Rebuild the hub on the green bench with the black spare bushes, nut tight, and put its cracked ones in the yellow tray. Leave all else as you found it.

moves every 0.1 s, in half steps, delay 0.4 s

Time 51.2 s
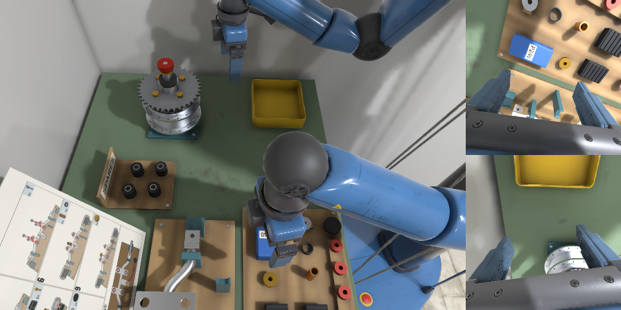C556 R500639413500600500520500402094e575606400 L517638302500600500520500402094e592604292

hold
R500494500 L500494500
R500480500e500482500 L500480500e500482500
R500462500e500464500 L500464500e500464500
R500452500e500456500 L500452500e500456500
R503452500e500458500 L503452500e500458500
R503460500e500460500 L503460500e500460500
R500474500e503464500 L500474500e503464500
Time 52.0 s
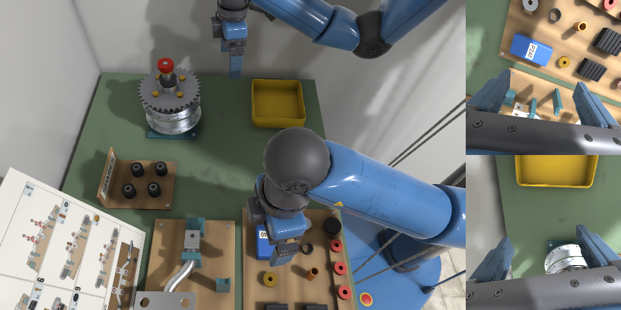C556 R500636413500600500520500402094e575604400 L517635302500600500520500402094e592603292

R500490500 L500490500
hold
hold
hold
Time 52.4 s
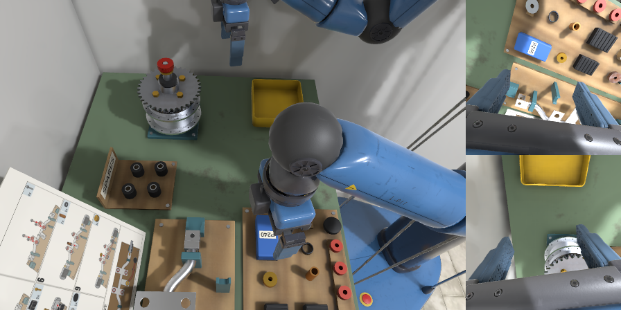C556 R500626413500600500520500402094e575595400 L517626302500600500520500402094e592593292

hold
R501498490500504503486 L508498494499508501486
R500496476500510506500 L516498485499522504500
R502494456499520507500 L528498472499546507500
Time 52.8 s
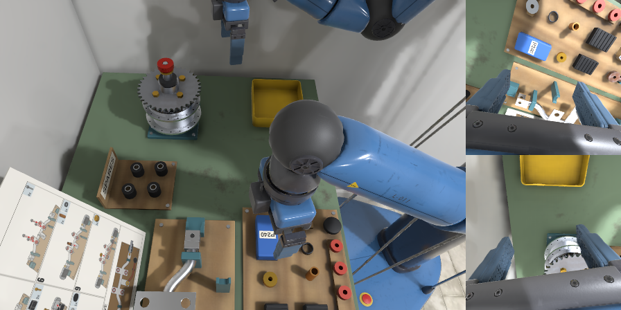C556 R500626413500600500520500402094e575593400 L517625302500600500520500402094e593591292

R505494435497530506500 L540498461495570509500
R507494415496544504500 L544498456491590508500
R504490402493558505500 L544498456488602505500
R504490396492568503500 L543500461486606504500
R506492398490576502500 L542500462483606501500
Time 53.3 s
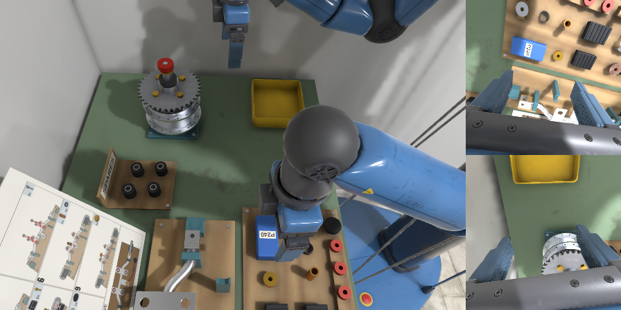C556 R500625408496600500512500401089e577594398 L520625298497600500501500400080e597593291

R506492398490582499500 L539500462482608500500
R506492398489586498500 L538498464483608498500
R505490395489588498500 L539498462480608498500
R507490396489588498500 L540500461480606498500
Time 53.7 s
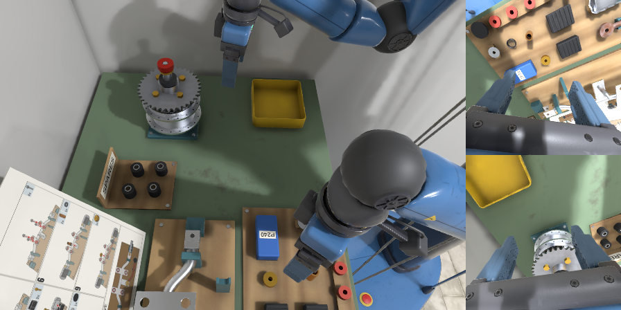C556 R501623387493600498471496404080e579595392 L530625289490599496434491426080e609598288

R507490396489588498500 L543500461479606497500
R506492398490588496500 L544498459477604496500
R506492398490584496500 L546498458477594496500
R506490398490580496500 L543498458479580497500
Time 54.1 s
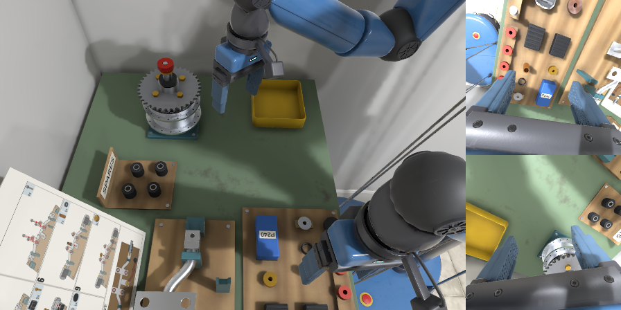C556 R502622364492600496420491441080e579594384 L538625281485599493401485499080e619600287

R506490398490572496500 L532500470486556498500
R506492401493564496500 L522500482491532498500
R506494412494552497500
R503494428494538497500 L503500497
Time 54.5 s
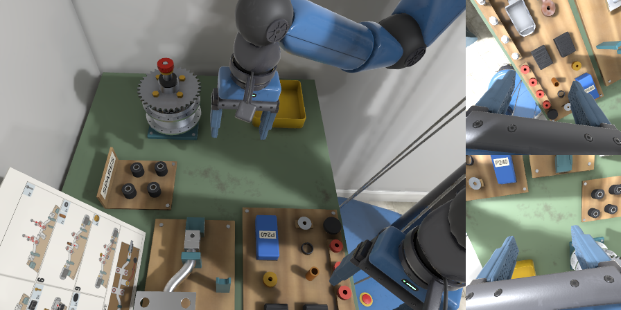C556 R503620341491599495400491503080e576591376 L548624272481598489429494570080e631601287

R501494450496524499500 L500500500500500500500
R503496470497512500500
R504498487497506500500
hold
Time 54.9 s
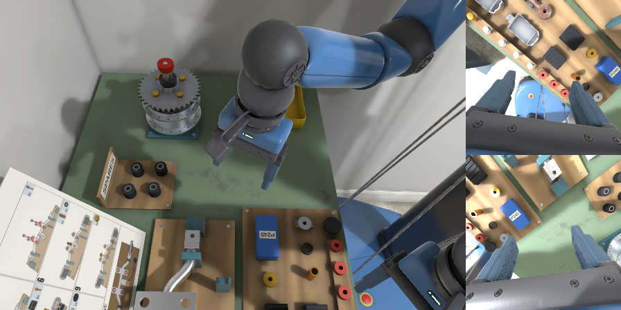C556 R505618320491599494413495550080e572587366 L553624267479597488451500587080e637601288

hold
R499500501
hold
hold
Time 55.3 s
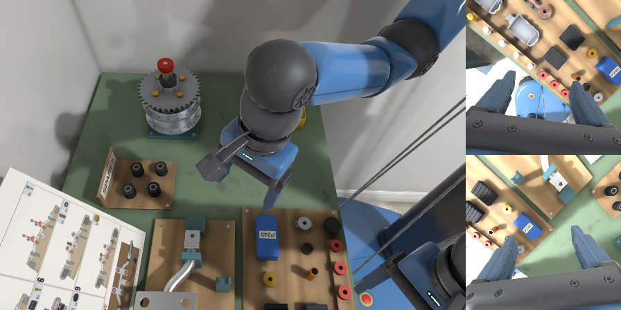C556 R505618312491599493420497560080e571585362 L553624267479597488451500587080e637601288

B501500497
B506500489
B512499477
B518499466
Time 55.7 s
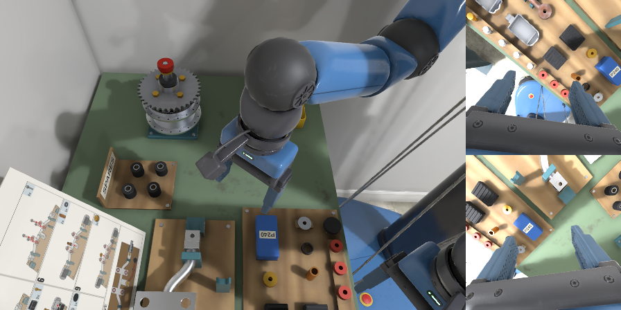C556 R505618312491599493420497560080e571585362 L553624267479597488451500587080e637601288

B523498456
B528498447
B532497440
B533497436
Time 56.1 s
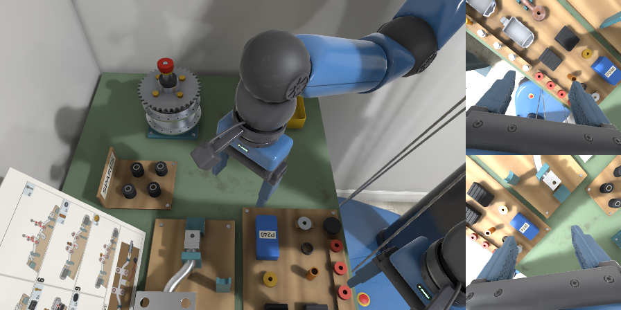C556 R502617316490599493422497563080e569585364 L549624269478597489454500589080e632601288

B534497434
B533497435
B532497437
B530497442
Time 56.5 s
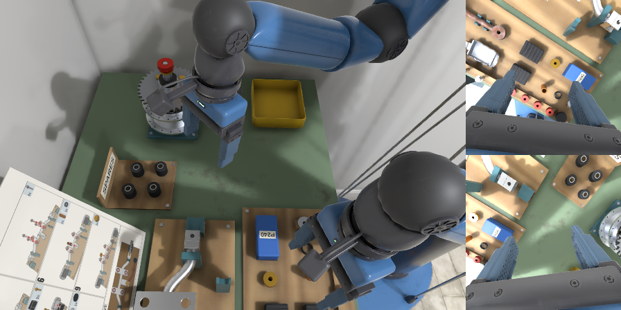C556 R487618338489599495433497574080e561585374 L526624284477597492468500595080e612601289

B527497448
B522498456
B517499467
B511500478
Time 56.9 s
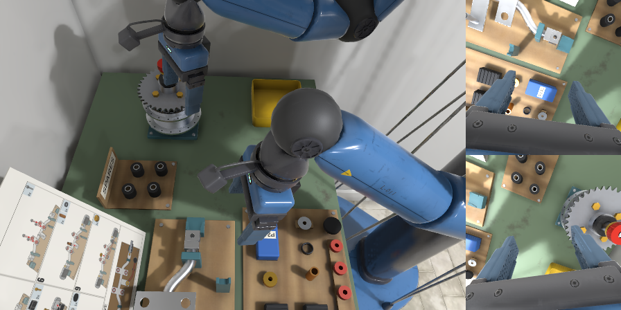C556 R474618368489599497449497586080e554585389 L501625308476597497488500599080e587601295

B505500490
hold
hold
hold
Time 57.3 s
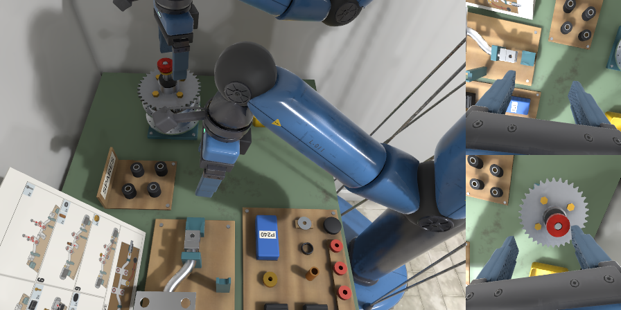C556 R468618390489599498462497592080e551585400 L487625327476597500502500600080e571601303

hold
hold
R492506503501502496466
R485510502501504490500
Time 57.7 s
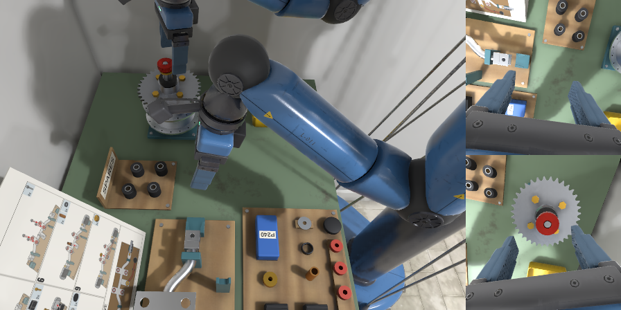C556 R468617392488599498463497593080e551585401 L486624329475597501503500600080e569601304

R478518504502506486500
R476528506502508483500
R483528504
R493522502500502497500
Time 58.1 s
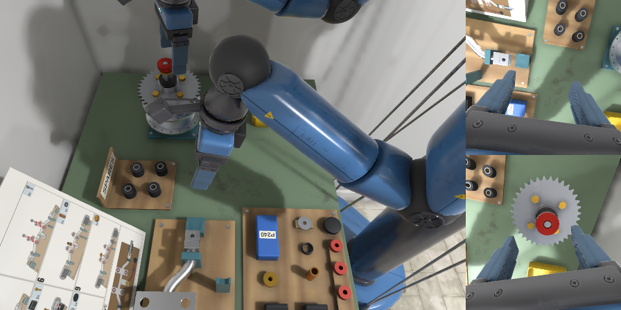C556 R468618393490599499464497593080e550584401 L486624329475597501503500600080e569601304

R500512500
hold
hold
R500500500500500500478
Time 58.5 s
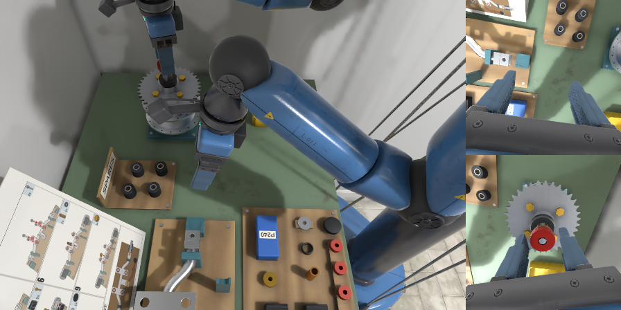C556 R463623394500600500468500595046e542578401 L486624329475597501503500600080e569601304

R500500500
hold
hold
hold
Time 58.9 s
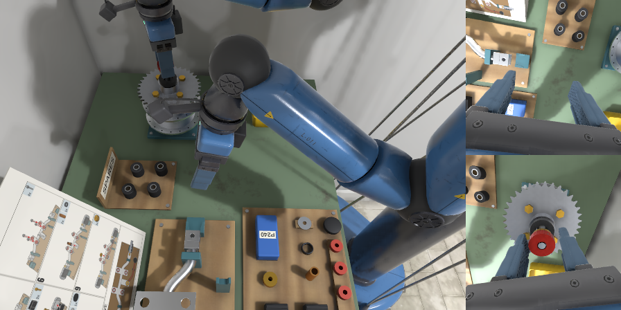C556 R463625394500600500468500595046e542578401 L486624329475597501503500600080e569601304

hold
hold
hold
hold
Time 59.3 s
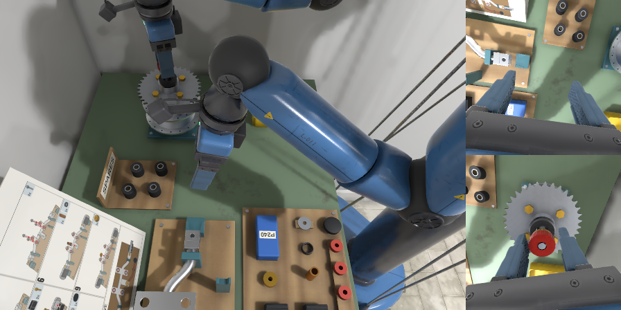C556 R463625394500600500468500595046e542577401 L486624329475597501503500600080e569601304

hold
R497498503500450500500
R497498503500400500500
R497498503500384500500
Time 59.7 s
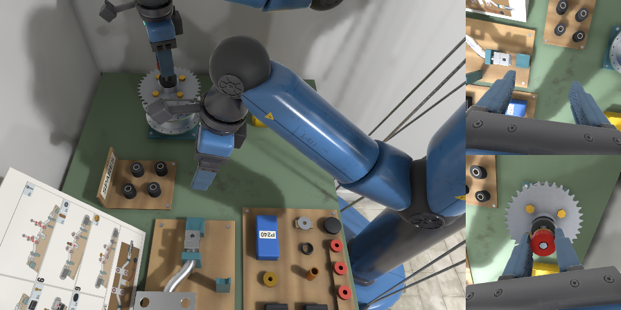C556 R463625393500600500468500595034e542578401 L486624329475597501503500600080e569601304

R497498503500382500500
R499498504500380500500
R499498504500380500500
R496498504500380500500
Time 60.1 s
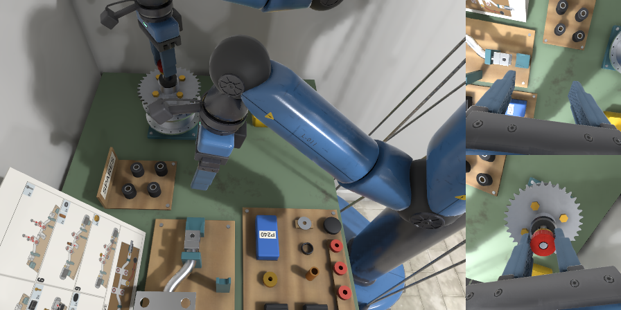C556 R463625393500600500436500577034e542577401 L486624329475597501503500600080e569601304

R496498504500382500500
R496498504500382500500
R496498504500382500500
R496498504500382500500
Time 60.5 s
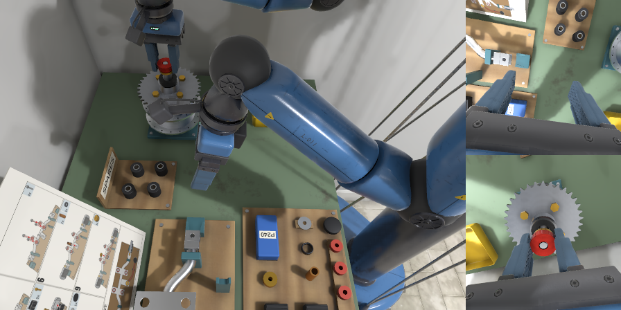C556 R463625393500600500400500499034e542578401 L486624329475597501503500600080e569601304

R496498504500382500500
R496500504499380501500
R495500503499380501500
R495500503500382500500
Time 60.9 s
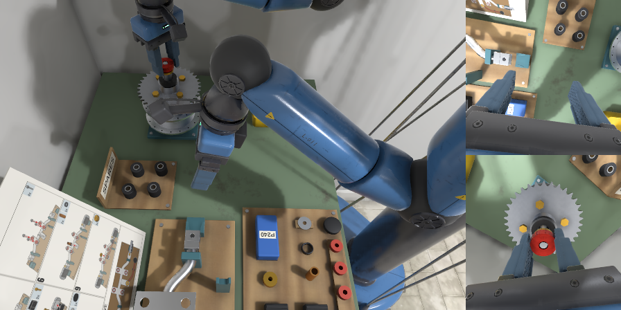C556 R464625393500600500438500422034e542578401 L486624329475597501503500600080e569601304

R496500502500380500500
R496500502499380499500
R496500502499382499500
R496500502500382500500
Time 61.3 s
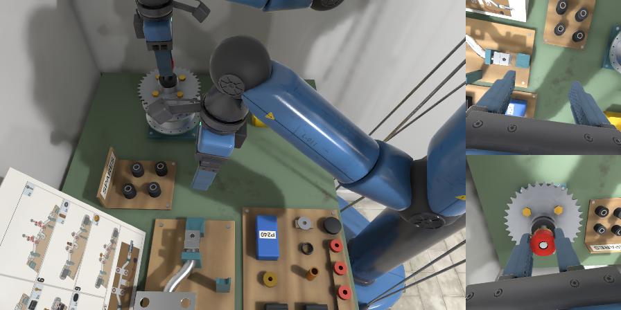C556 R464625393500600500522500402034e542578401 L486624329475597501503500600080e569601304

R496500502500380500500
R496500502500380500500
R496500502500382500500
R497500503500382500500
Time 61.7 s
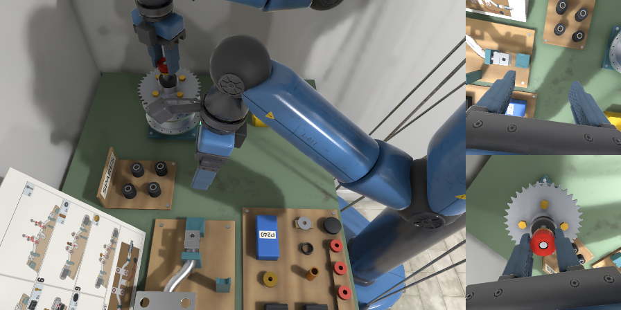C556 R463625394500600500590500456034e542577401 L486624329475597501503500600080e569601304

R497500503500380500510
R497500503500380500508
R499500501500390500500
R497500503500430500500
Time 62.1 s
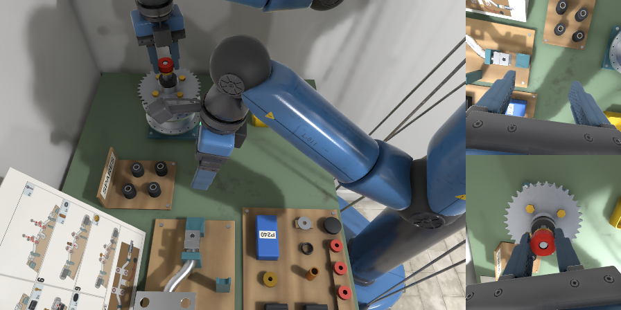C556 R463625394500600500591500542034e542578401 L486624329475597501503500600080e569601304

R499500501500482500500
R500498500500546500500
R501498499500594500500
R501498499500614500500
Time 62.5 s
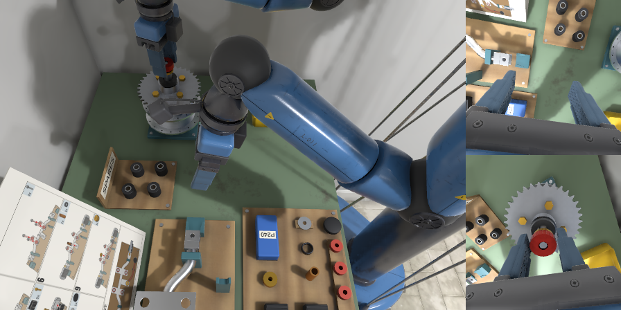C556 R463625394500600500526500596044e542578401 L486624329475597501503500600080e569601304

R501500499500618500500
R500500500500618500500
R500500500500618500500
R500500500500616500500
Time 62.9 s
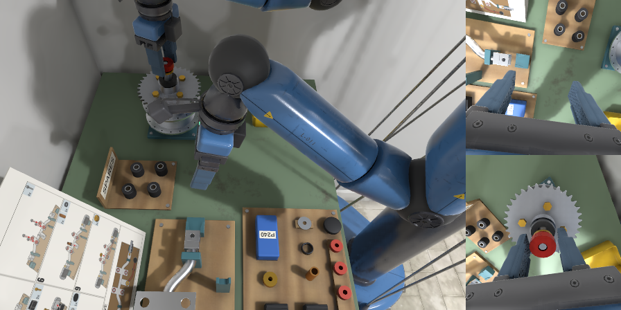C556 R463625394500600500550500587042e542577401 L486624329475597501503500600080e569601304

R500498500500618500500
R501498499500618500500
R501500499500618500500
R500500500500616500500
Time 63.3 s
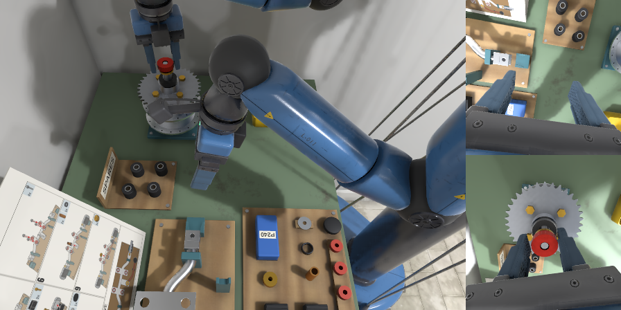C556 R463625394500600500599500516042e542577401 L486624329475597501503500600080e569601304

R500500500500618500500
R500498500500618500500
R501500501500618500500
R500500500500618500500
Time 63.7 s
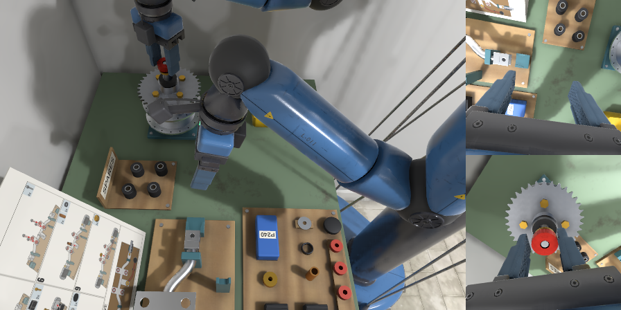C556 R463625394500600500574500433042e542577401 L486624329475597501503500600080e569601304

R500500500500618500500
R500498500500616500500
R500498500500618500500
R500498500500618500500
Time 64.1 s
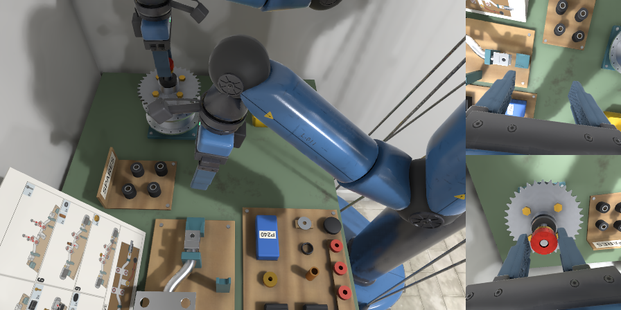C556 R463625394500600500494500400042e542577401 L486624329475597501503500600080e569601304

R500500500500616500500
R500500500500618500500
R500500500500618500500
R501500501501618501500
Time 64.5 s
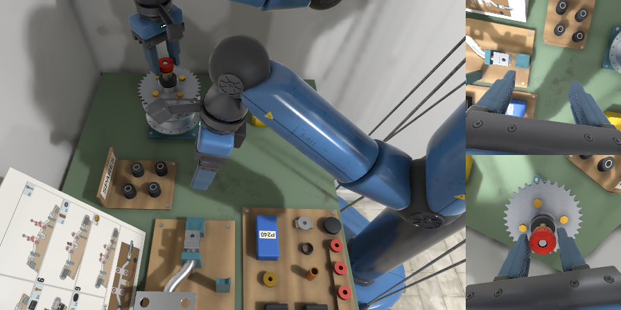C556 R463625394500600500426500433042e542577401 L486624329475597501503500600080e569601304

R503500500501618501489
R501498499500618500500
R500498500500608500500
R500500500500568500500
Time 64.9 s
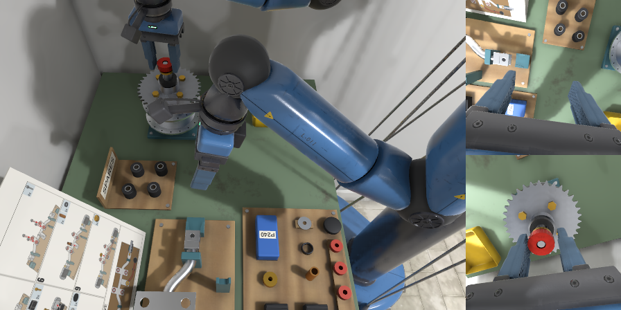C556 R463625394500600499401501516042e541577401 L486624329475597501503500600080e569601304

hold
hold
hold
R499500504501500501495
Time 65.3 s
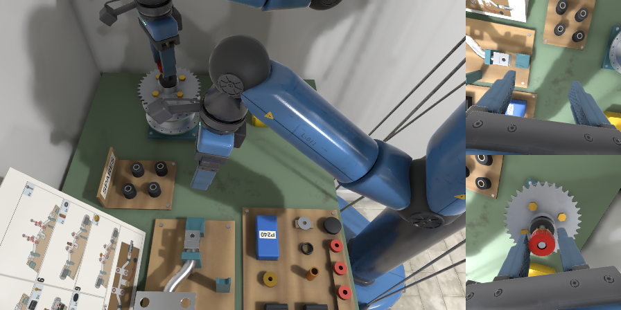C556 R463625394500600500458500591039e542577401 L486624329475597501503500600080e569601304

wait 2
R499500504500450500500
R499500504500400500500
R499500504501384501500
R499500504501382501500
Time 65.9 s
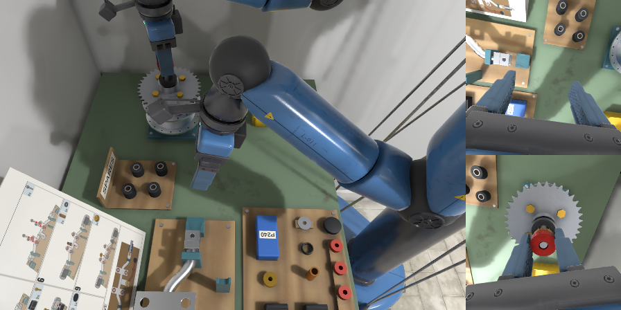C556 R463625393500600500468500595035e542578401 L486624329475597501503500600080e569601304

R499500504500380500500
R497500503500380500500
R496500504500380500500
R496500504500380500500
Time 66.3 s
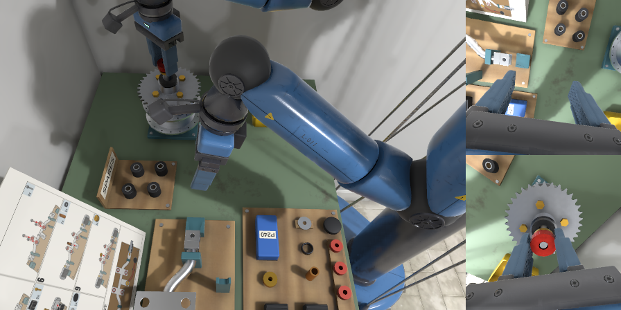C556 R463625393500600500421500562035e542578401 L486624329475597501503500600080e569601304

R496500504500380500500
R496500504500382500500
R496500504500380500500
R496500504500380500500
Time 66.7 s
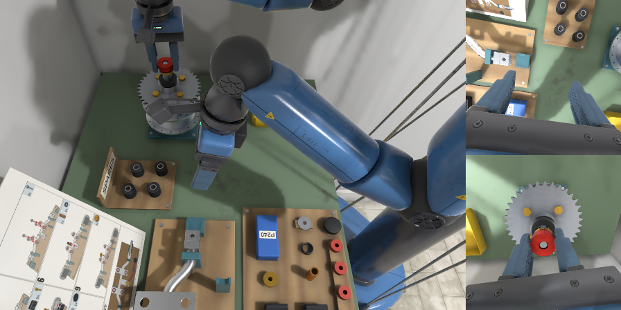C556 R463624393500600499403500477034e542578401 L486624329475597501503500600080e569601304

R496500504499380501500
R495500503499380501500
R495500503499380501500
R496500502500380503500
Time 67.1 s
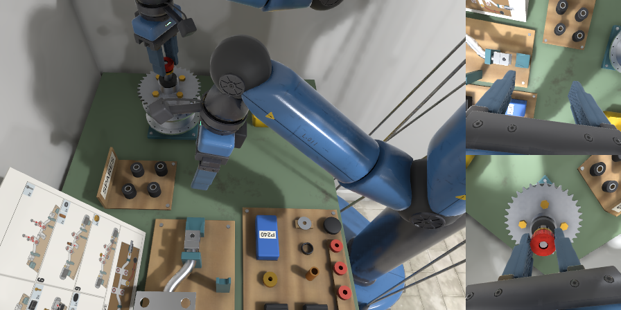C556 R464624393501600499457500410034e542577401 L486624329475597501503500600080e569601304

R496500502500382503500
R496500502500380500500
R496500502500380500500
R496500502500380500500
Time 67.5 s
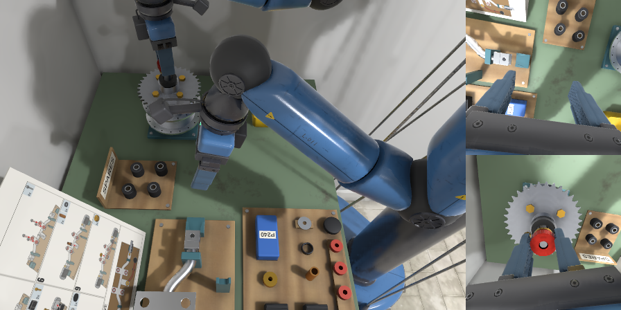C556 R464624393501600499543499410034e542577401 L486624329475597501503500600080e569601304

R496500502499380501500
R496500502499380501500
R497500503500380500500
R497500503500380500510
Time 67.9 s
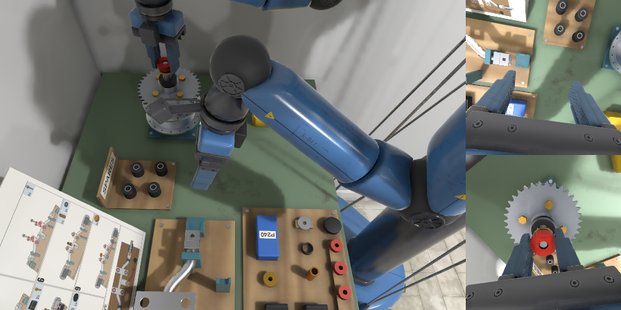C556 R463624394501600500597499476034e542577401 L486624329475597501503500600080e569601304

R497500503499380501508
R497500503499388501500
R497500503500430500500
R500500500500482500500
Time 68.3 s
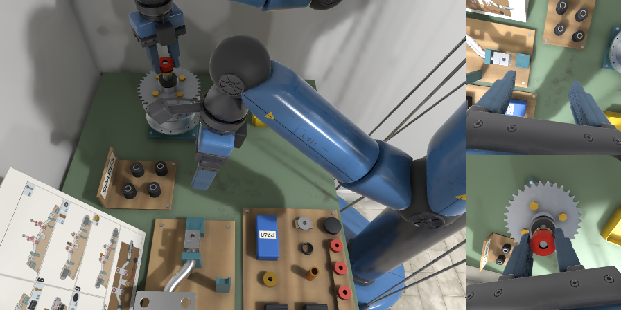C556 R463624394501600500579499561034e542577401 L486624329475597501503500600080e569601304

R501500499500544500500
R501498499500594500500
R501498499501614501500
R500500500501618501500
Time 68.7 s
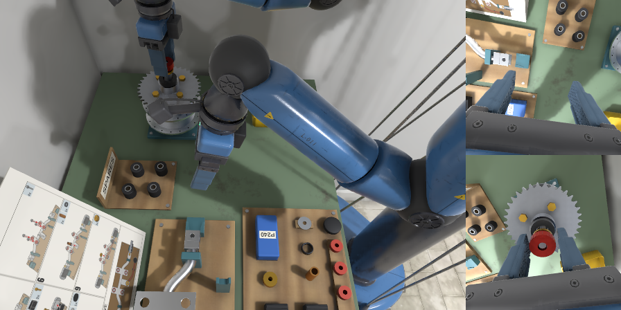C556 R463624394500600500518500598042e542577401 L486624329475597501503500600080e569601304

R500500500500620500500
R500500500500620500500
R500500500500618500500
R500500500500618500500
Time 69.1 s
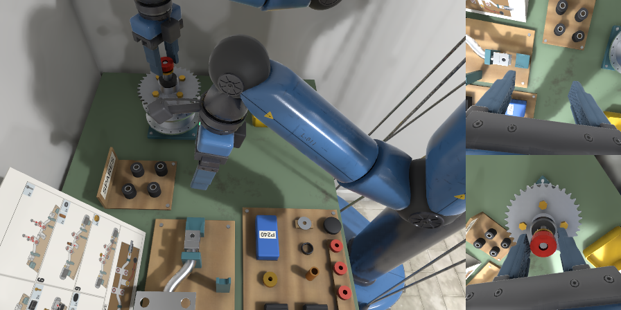C556 R463624394500600500568500574042e542577401 L486624329475597501503500600080e569601304

R500498500500618500500
R501498499500618500500
R501500499500618500500
R500500500500618500500
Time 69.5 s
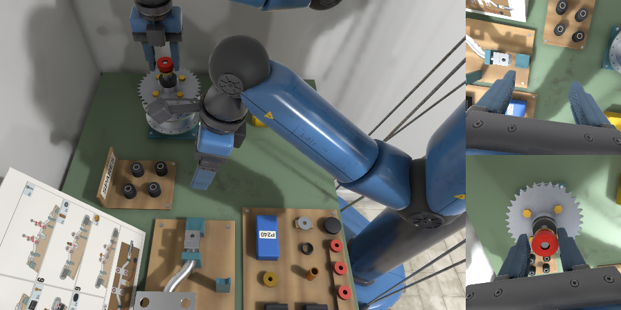C556 R463624394500600500600500493042e542577401 L486624329475597501503500600080e569601304

R500500500500618500500
R500498500500618500500
R500500500500618500500
R500500500500618500500
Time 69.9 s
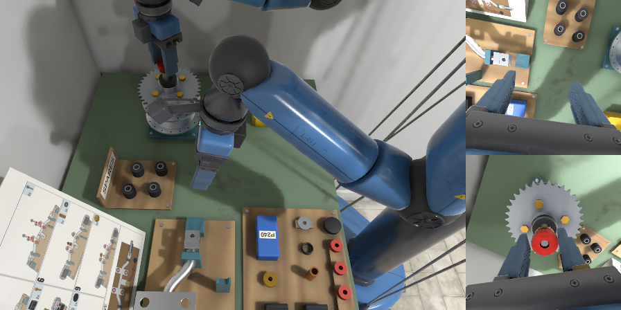C556 R463624394500600500557500418042e542577401 L486624329475597501503500600080e569601304

R501498501500618500500
R501498501500618500500
R500500500500618500500
R500500500500618500500
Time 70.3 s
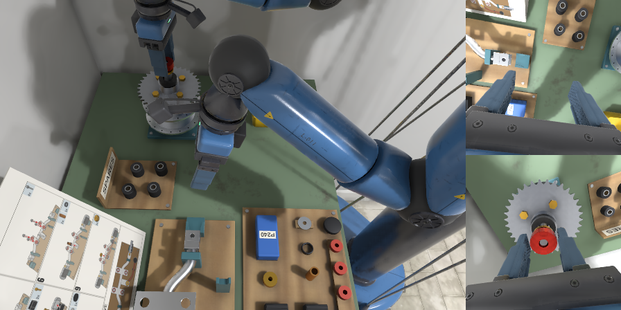C556 R463624394500600500471500404042e542577401 L486624329475597501503500600080e569601304

R500500500500618500500
R500500500501618501489
R501500499501618501500
R501498499500610500500
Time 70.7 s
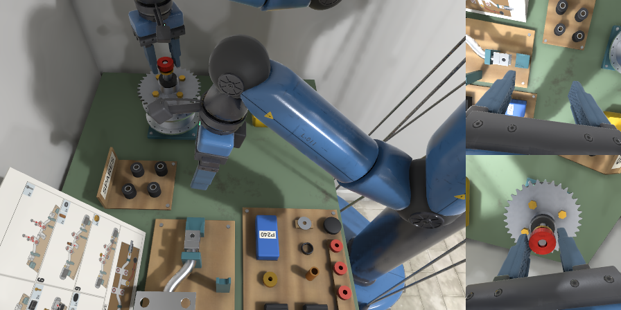C556 R463624394500600499407500463042e542577401 L486624329475597501503500600080e569601304

R500498500500570500500
R497498503500516500500
R497498503500454500500
R497498503499406501495
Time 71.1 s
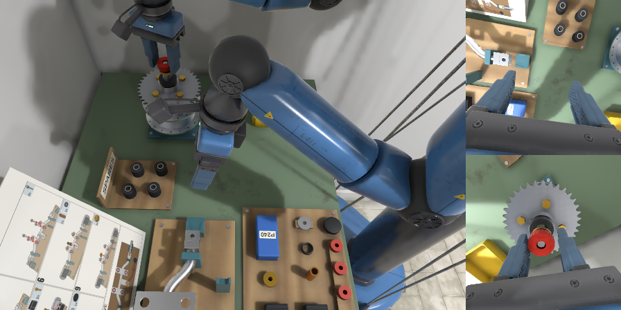C556 R463624394500600500413500549042e542577401 L486624329475597501503500600080e569601304

R497498503500384503500
R497498503501380501500
R497498503500380500500
R497498503500378500500
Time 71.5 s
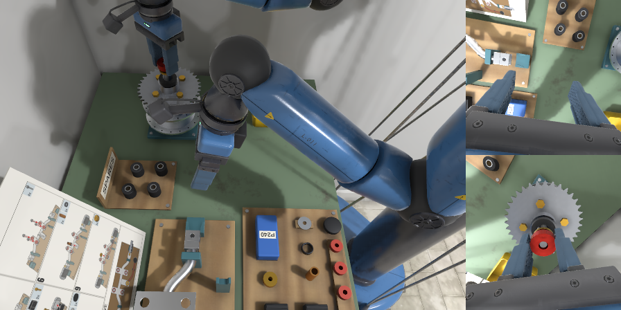C556 R463625393501600500422501562035e542577401 L486624329475597501503500600080e569601304

R497498503500378500500
R496498502500380500500
R499498501499380501500
R499498501499378501500
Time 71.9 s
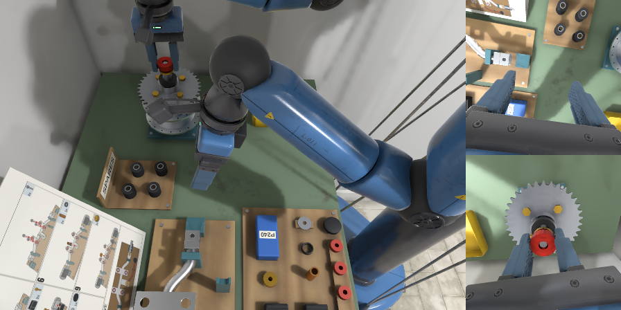C556 R463624393500600499402500480035e542578401 L486624329475597501503500600080e569601304

R499498501500378500500
R499498501500382500500
R497498503500382500500
R497498503500380500500
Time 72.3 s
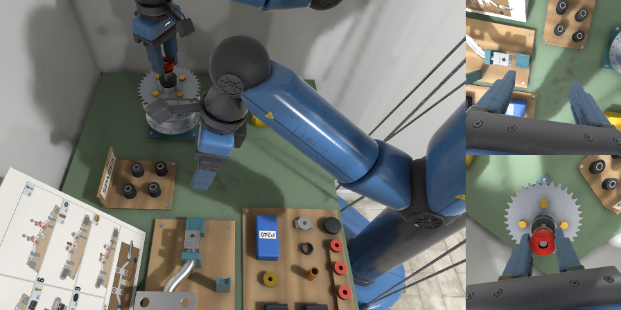C556 R463624393500600499455500411034e542577401 L486624329475597501503500600080e569601304

R497498503500380500500
R497498503500380500500
R497498503499380501500
R497498503500380500500
